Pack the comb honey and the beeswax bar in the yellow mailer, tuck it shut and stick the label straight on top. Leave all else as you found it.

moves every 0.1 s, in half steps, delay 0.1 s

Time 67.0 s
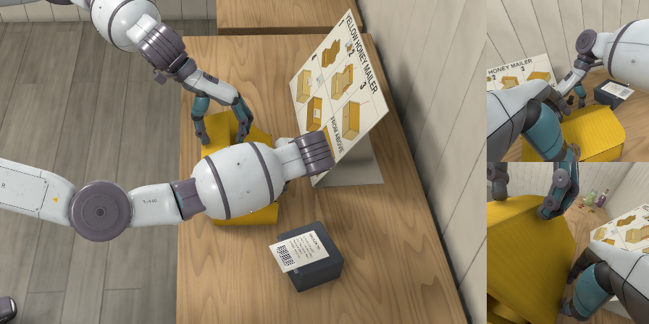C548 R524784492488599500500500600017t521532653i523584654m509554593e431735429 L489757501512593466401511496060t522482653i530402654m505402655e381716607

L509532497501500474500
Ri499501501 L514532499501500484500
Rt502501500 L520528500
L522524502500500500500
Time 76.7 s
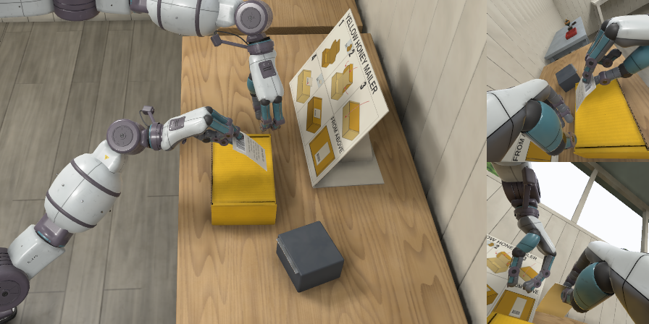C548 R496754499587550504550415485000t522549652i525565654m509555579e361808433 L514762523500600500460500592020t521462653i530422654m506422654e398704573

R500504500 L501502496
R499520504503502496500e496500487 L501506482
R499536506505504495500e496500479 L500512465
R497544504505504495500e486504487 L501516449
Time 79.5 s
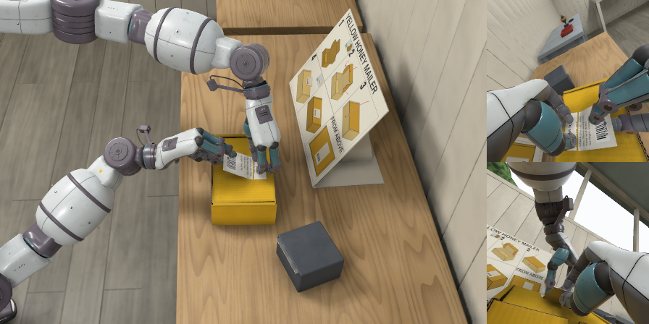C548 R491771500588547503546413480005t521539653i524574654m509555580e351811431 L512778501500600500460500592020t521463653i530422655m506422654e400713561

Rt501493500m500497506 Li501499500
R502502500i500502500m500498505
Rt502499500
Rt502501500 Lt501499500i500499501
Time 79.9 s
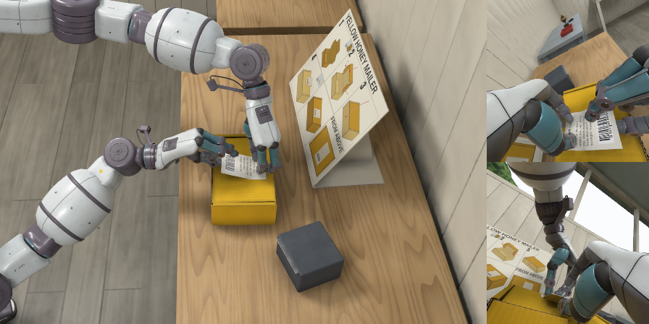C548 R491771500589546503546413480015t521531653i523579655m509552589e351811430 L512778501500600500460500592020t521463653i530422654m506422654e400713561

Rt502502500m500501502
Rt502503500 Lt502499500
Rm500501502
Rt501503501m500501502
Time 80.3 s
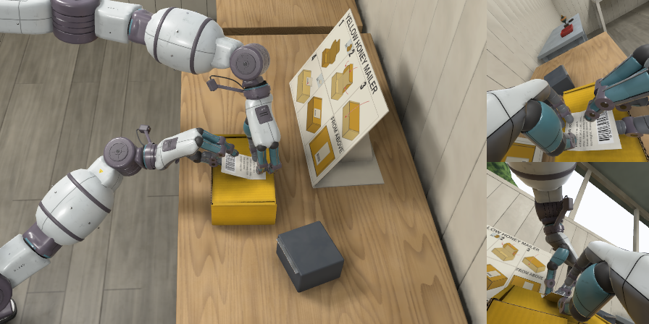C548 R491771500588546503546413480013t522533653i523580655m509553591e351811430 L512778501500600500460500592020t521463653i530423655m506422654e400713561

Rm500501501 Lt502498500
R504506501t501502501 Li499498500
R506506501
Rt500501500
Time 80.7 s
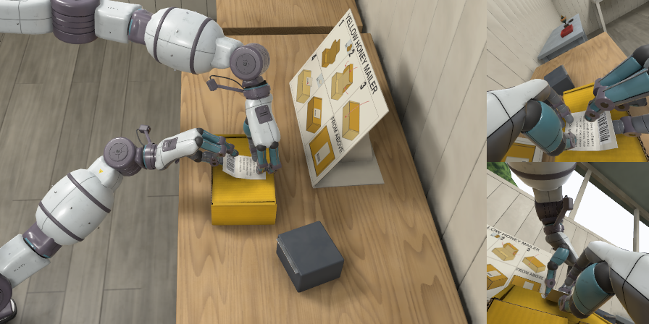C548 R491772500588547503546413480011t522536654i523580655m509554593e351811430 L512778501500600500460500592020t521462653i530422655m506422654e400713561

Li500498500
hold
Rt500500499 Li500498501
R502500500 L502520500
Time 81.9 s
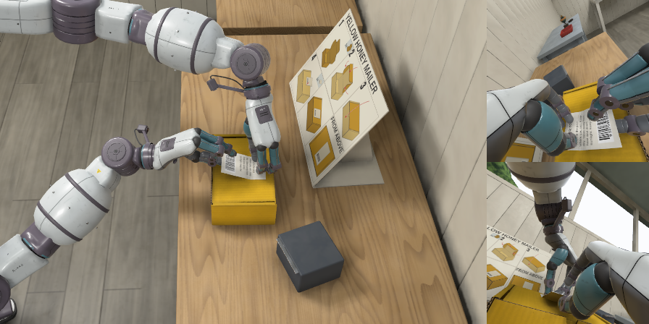C548 R490771500589546503546413480012t522535653i523580655m509554593e349811430 L512778501500600500460500592020t522463653i530422655m506422654e400713561

hold
Rt500502500
hold
R496500501
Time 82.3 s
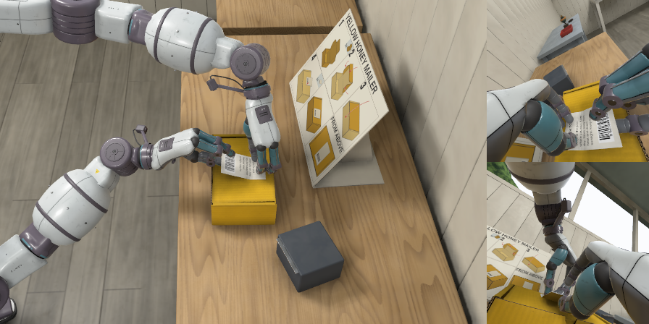C548 R489771500589546503546413480012t522535653i523580655m509554593e349811430 L512778501500600500460500592020t522463653i530422655m506422654e400713561

R489500502 Lt501498500
R482500501t499502499e490502490
R471498501 Li500497501
R463498502 Lt500498500
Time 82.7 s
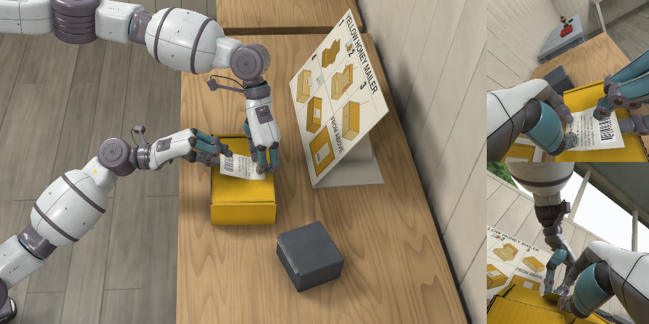C548 R487771500589546503546413480011t521535654i523580655m509554593e348811430 L512778501500600500460500592019t524462653i530423654m506422654e400713561

R461500501 Lt498499500
R463500502 Lt497500500
R482504501t501500500 Lt496500500i500496501
Lt496501500i500496501
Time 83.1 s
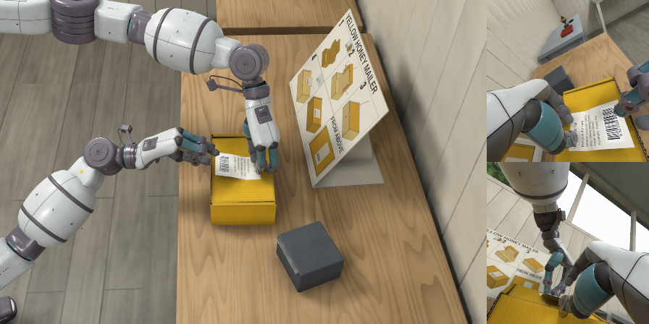C548 R479771500589546503546413480009t521537653i523580655m509554593e342812428 L511778501500600500460500592018t524460653i530423655m506422654e400713561

Lt495501500
Lt495502500
Lt494502500i500495501
Lt494503500
hold
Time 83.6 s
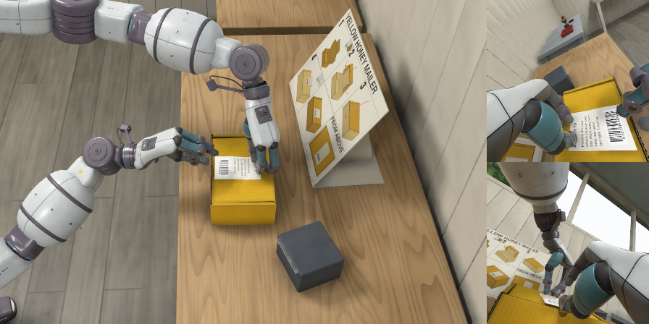C548 R479771500588546503546413480010t522537653i523580655m509554593e341812428 L512778501500600500460500591018t523460653i529423654m506422654e400713561

Lt494504500i501495501
R504506499
Lt494504501
R504504501 Lt497503501i500496501
Lt499499500i500501500m500501500
R504498491t500496501i499503500 L502510500t500496499i500503499m500502499e502498502
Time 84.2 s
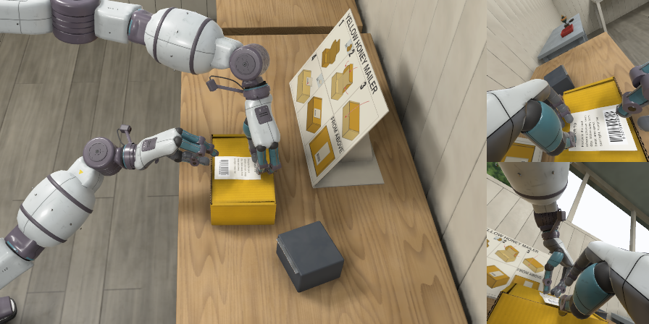C548 R479771500589546503546413480010t522537653i523580655m509554593e341812428 L512778501500600500460500591018t522460653i530422654m506422654e400713561

R505490474t500492500i499507499 L501490496t500497499e500486510
R506480454500498500500t500490500i499510499 L487478496i500502500m500501500e498484534
R503470436t500489500i499511500 L464478496t500504501i500498501m500498501e488488565
R502468421e504484430 L449492499e482496576
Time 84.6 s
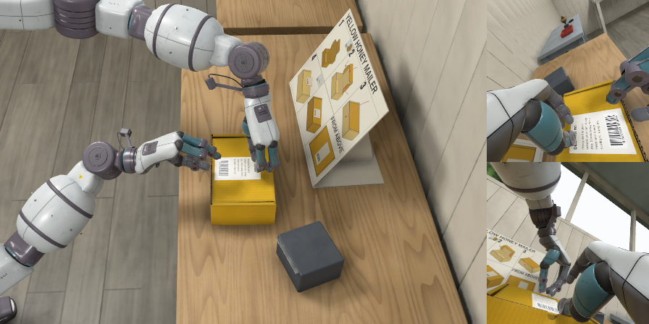C548 R480768493588547504546413481022t521529653i522587654m509554593e342812424 L510775500500600500460500592013t522458652i530424654m506423654e400711564

R503470413e501482423 L447508501e480502570
R511474404e500478419 L462518499
R512478400500500500500e497474416 L482528499
R511476402e495472416 L496524497
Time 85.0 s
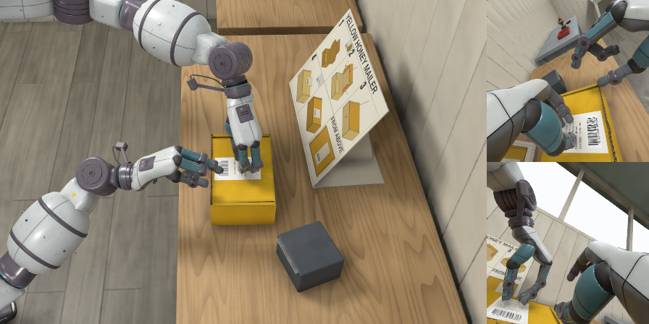C548 R481762474588547504546413481030t521523653i522593655m509554593e342808408 L501777500501600500460500591020t522462653i530422654m506422654e396710578

R511476404e494468420
R509480416500500500500e492472430 L498502500
R507488438e493478448 L496488501i500499500
R504492464 L488478500
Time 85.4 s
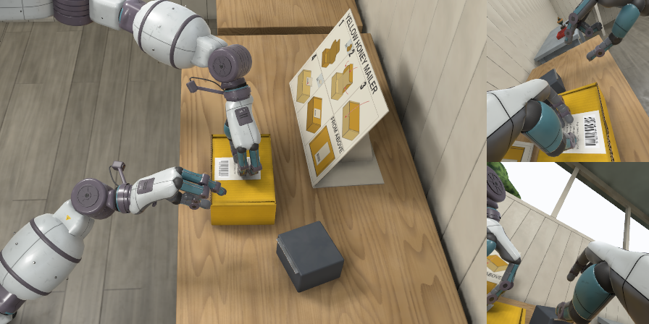C548 R483757455588546505547413481030t521523653i522593655m509554593e341801390 L500778500500600500460500592020t521463653i530423654m506422654e396711579

R502494486 L471480501
L459496501
L457508501
L470518499
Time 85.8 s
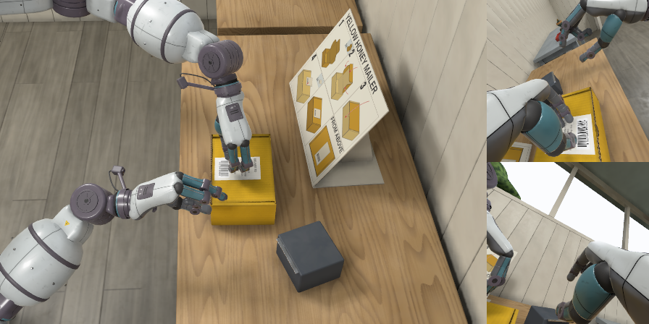C548 R483756452588546505546413481030t521523653i522593655m509554593e341800386 L494776500500600500460500591020t521463653i530422654m506422654e394709585

L486526500e494508509
L498522498e501508496
Le501504496
L500496500
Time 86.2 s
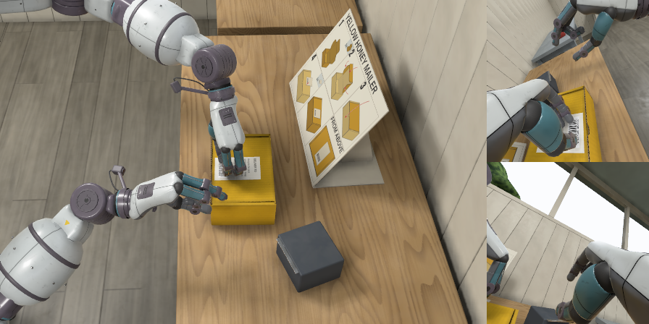C548 R483756452589546504546413481030t521523653i522593655m509554593e341800387 L491779500500600500460500591021t522463653i530422654m506422654e392710588

L500470500
L504442513
L508428536e497462520
L513438563e491468527
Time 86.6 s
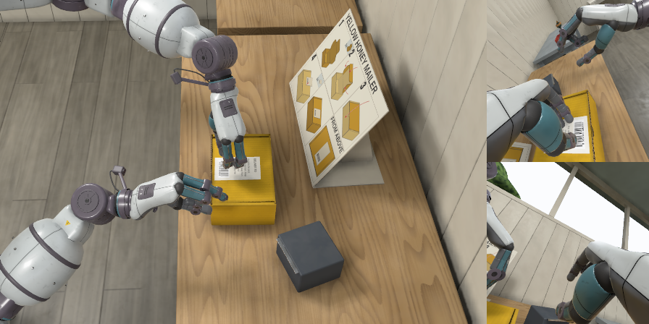C548 R484757452588546504546413481030t521523653i522593655m509554593e341800387 L491771501500600500460500592020t522463653i530422654m506421654e392708589

L521454587e489482528
L525468598e487490528
L527474602e488492524
L521474587e493490517
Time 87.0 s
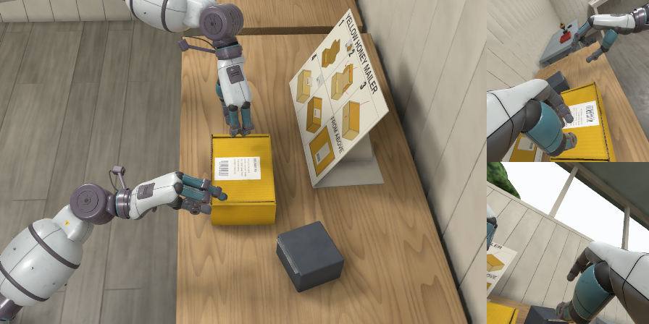C548 R483757452588546505546413481030t521523653i522593655m509554593e341800386 L496761520500600500460500592020t522463653i530422654m506421654e390703596

L515478566
L509488540
hold
L502500502
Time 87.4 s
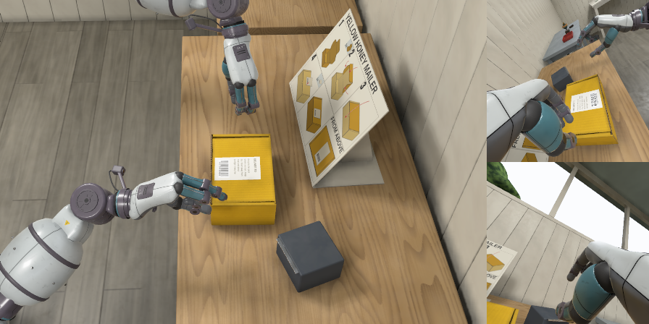C548 R483756452588546504546413481030t521523653i522593655m509554593e341800387 L499757532500600499460501592020t522463653i530422654m506421654e388702599

hold
hold
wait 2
R496498499
hold
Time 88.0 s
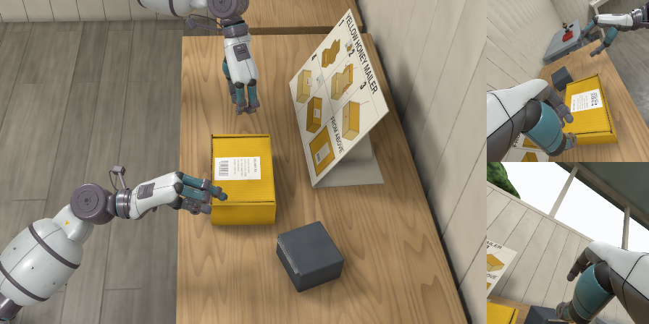C548 R483756452588546504546413481030t521523653i522593655m509554593e341800387 L499757532500600500460500592020t522463653i530422654m506421654e388701599

hold
hold
hold
hold
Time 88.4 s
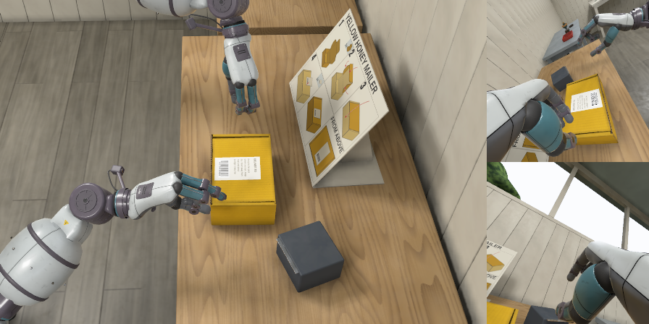C548 R483756452588546504546413481030t521523653i522593655m509554593e340800386 L499757532500600500460500592020t522463653i530422654m506421654e388701599

hold
hold
hold
hold
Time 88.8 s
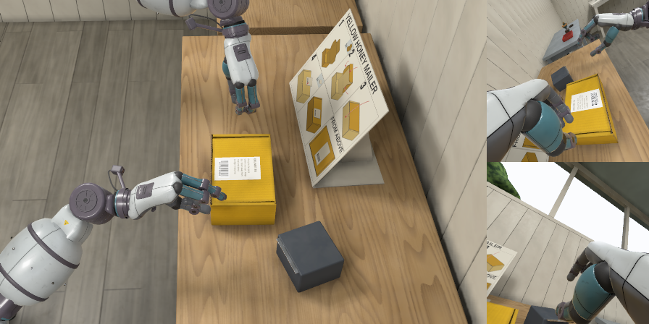C548 R483756452588546504546413481030t521523653i522593655m509554593e340800386 L499757532500600500460500592020t522463653i530422654m506421654e388701599

hold
hold
hold
hold
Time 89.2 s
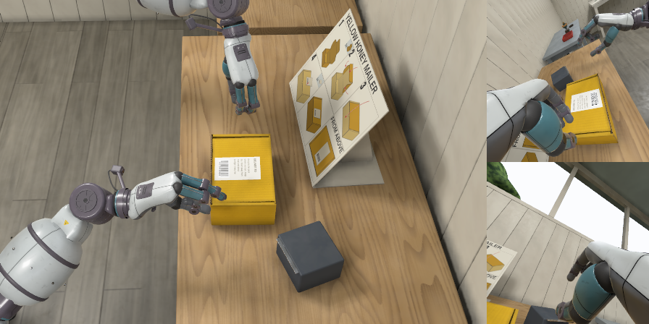C548 R483756452588546504546413481030t521523653i522593655m509554593e340800386 L499757532500600500460500592020t522463653i530422654m506421654e388701599

done
